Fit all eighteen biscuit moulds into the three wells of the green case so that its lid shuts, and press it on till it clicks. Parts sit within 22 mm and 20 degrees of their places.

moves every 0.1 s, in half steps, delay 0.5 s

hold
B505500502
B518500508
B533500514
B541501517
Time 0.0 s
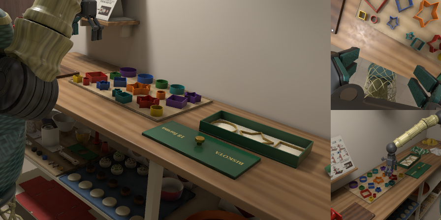C521 R425567599500600500587500450112e460456496

B540501517
B530500511
B515500505
hold
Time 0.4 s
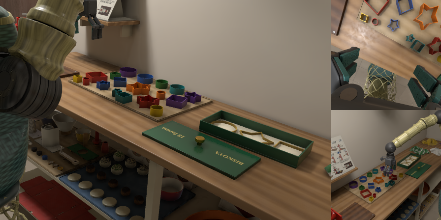C521 R425566603500600501587500451112e461456500

hold
hold
hold
hold
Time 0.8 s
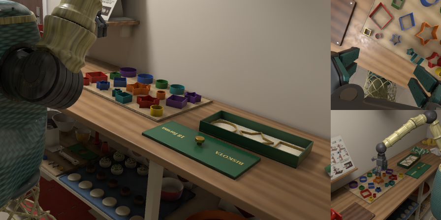C521 R427567619500600500589500455112e467456518

hold
hold
hold
R497512506500502500460
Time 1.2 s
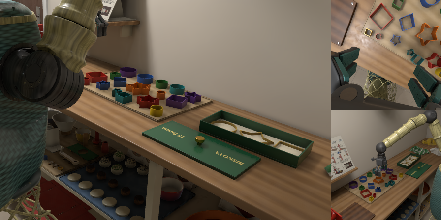C521 R426567620500600500589500455112e467456519

R493528513500502500460
R491550521500504500460
R488568527500504500460
R485578530500504500469
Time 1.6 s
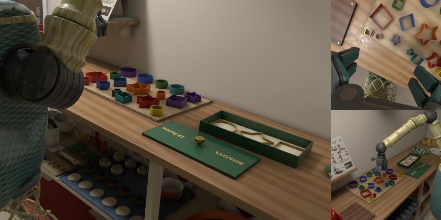C521 R426567619500600500589500455112e467456519

R485582530500504500500e486536558
R487582531501504501500
R488584530501504501500
R488580530500504500500
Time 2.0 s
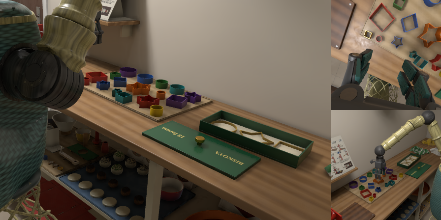C521 R425575623500600500588500453065e465458524

R487576526501504499500
R491564521503504500500e485534539
R495544514501504501500e494524527
R497520506e496512513
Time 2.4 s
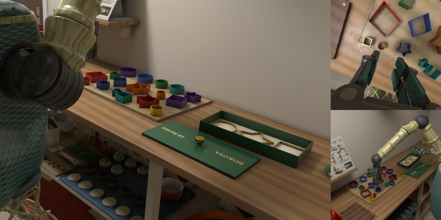C521 R422592629500600499587500450039e461466536

R497506500e499502504
R499500499
hold
hold
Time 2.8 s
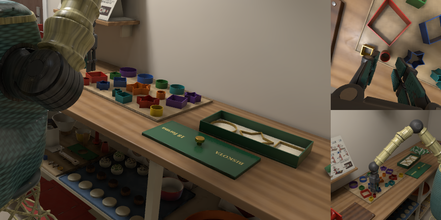C521 R420608635500600500585500448039e457474547

hold
R500538500501500499500
R501572501
R501566501
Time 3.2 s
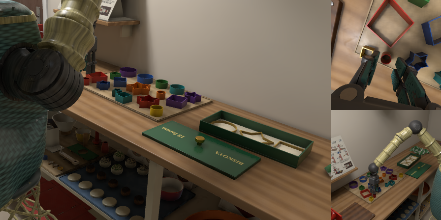C521 R420609635500600500585500447039e457476549

R499534501
R500510497
hold
hold
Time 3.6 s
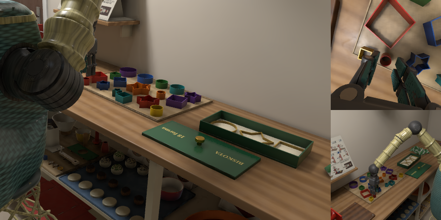C521 R420614635500600500585500447039e456477550

R500500503500500500485
R500498500e507504501
hold
hold
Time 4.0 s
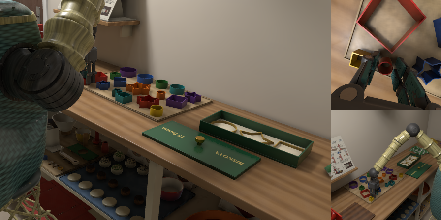C521 R420621635500600500585500447039e454481554

R500500500500500500492
hold
hold
R500484500500500500504
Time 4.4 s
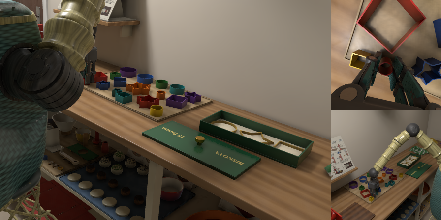C521 R420621635500600500585500447028e455481554

R499464499
R499446499
R501442499
R517454491
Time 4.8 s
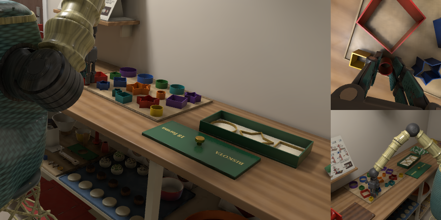C521 R420621635500600500585500447028e455481554

R538468478
R564480462499502501500e550478462
R582488451e560478457
R592492447499502499500e562478452
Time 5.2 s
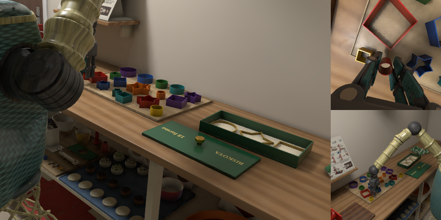C521 R420613635500600501585500447028e455478551

R593494445e558478450
R592494444499502499500e558480448
R595494444e558482448
R595496444e557484446
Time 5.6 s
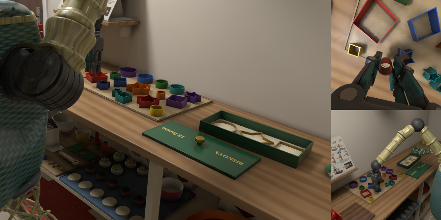C521 R430607629500600500585501447028e461472544

R593496445500502500500e557486443
R592498444e554490443
R595496444e554492441
R595498444499502499500e552496442
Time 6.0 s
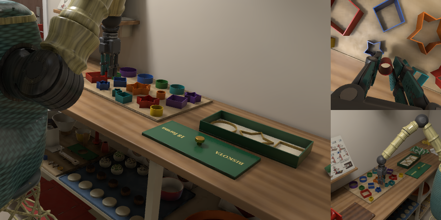C521 R453605616500600500584500446028e478467530

R595500444e552498442
R595500444e551500441
R593500445499502499500e548502441
R593498445e547504439
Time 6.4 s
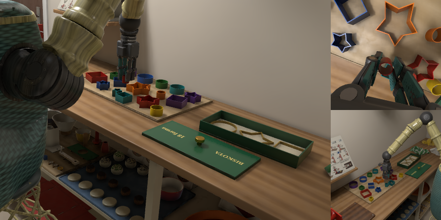C521 R471605605499600501583501445028e488465520

R593498445500502497500e545504438
R593500445e545508438
R593500445499502499500e542510438
R595502444e539512438
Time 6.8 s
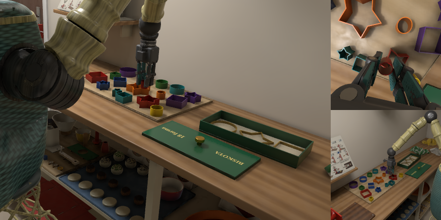C521 R491605593499600500583501444028e500464507

R595502444e538514437
R593502445499502499500e537516438
R593502445e535518440
R593504445e532518443
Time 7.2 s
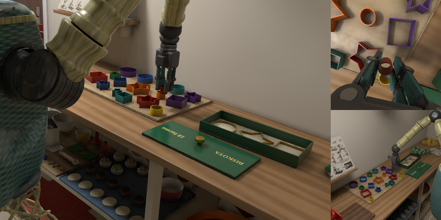C521 R512605581500600501582501443028e511466493

R593506445500502497500e531520444
R595506444e531524444
R595506444499502499500e530526448
R589508450499502499500e526524455
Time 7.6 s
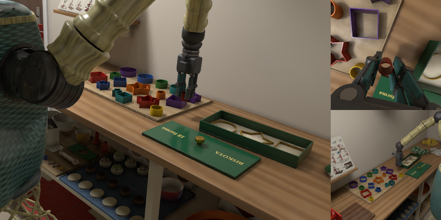C521 R532605568499600500581501442028e521470478

R578508456e522522463
R556512467
R535514481
R515508493499502499500
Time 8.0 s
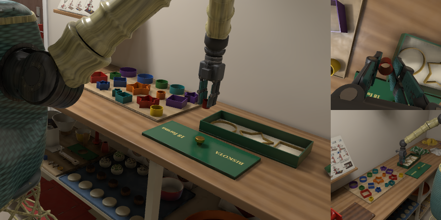C521 R552607556500600500581501441028e528475465

hold
R499498501
hold
hold
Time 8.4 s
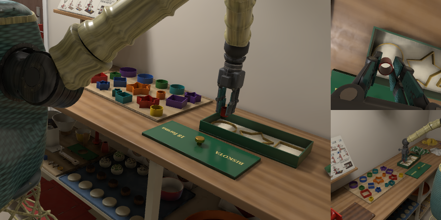C521 R567609548500600500580500441028e534480456

hold
R499498501
hold
R499498501
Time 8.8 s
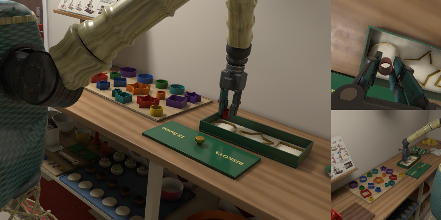C521 R568610547500600500580500440028e534481457

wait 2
R491500497
R487502493
R491506495
R496510499
R497520500
R499526499
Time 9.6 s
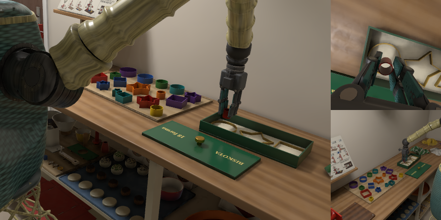C521 R568610547500600500580500440028e534481457

R499530499e513514507
R499530501
R500526500
R500520500
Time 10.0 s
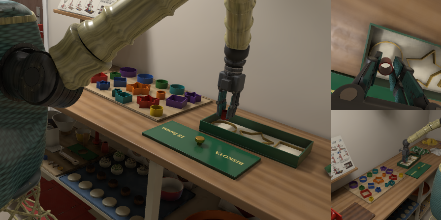C521 R567612546500600500580500440028e534481457

R497512500
R497506500501500499512
hold
hold
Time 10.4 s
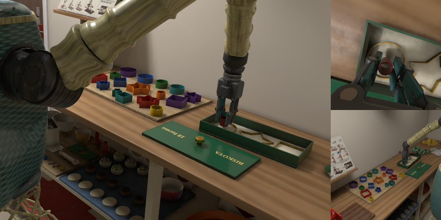C521 R567619546500600500580500440028e536483459

R500500500
hold
hold
R499464501
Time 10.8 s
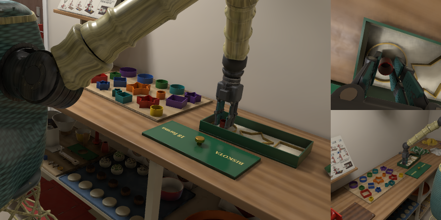C521 R567621546500600500580500440040e537484461

R497434503e482480469
R483436515e481480482
R468458531499500501513e483482512
R453476555499500501500e483480541
R440484569e480480559
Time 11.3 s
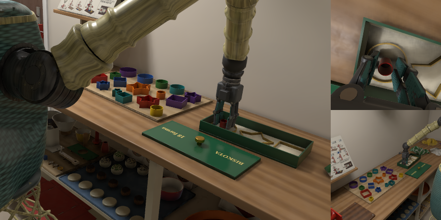C521 R567619546500600500580500440040e536483460

R430486577e478482567
R426486578e475484570
R427490580e475486570
R429494581e475490573
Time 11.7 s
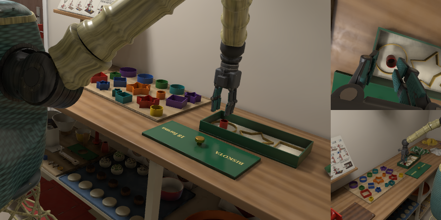C521 R563609551500600500580500440051e533480459

R429496581e474492574
R426496581e471494574
R426498581e469498573
R428500578e468502572
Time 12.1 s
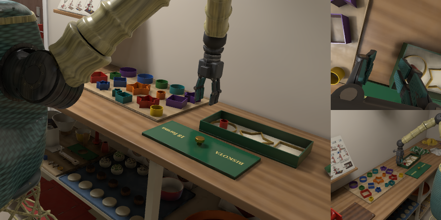C521 R548606567500600500580499440053e528475473

R430502580e468504572
R429504581e467506573
R430508577e468508572
R437512570e468512566
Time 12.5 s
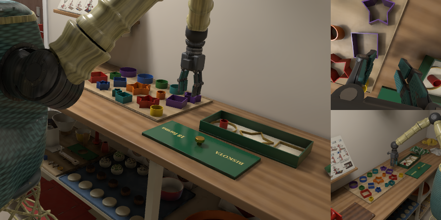C521 R532606585500600499580499440053e521473490

R452516554e476514554
R466520536
R482512519
hold
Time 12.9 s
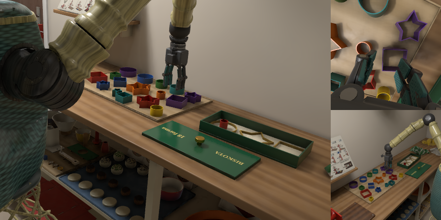C521 R515607604500600499580499440053e512474510

hold
hold
hold
hold
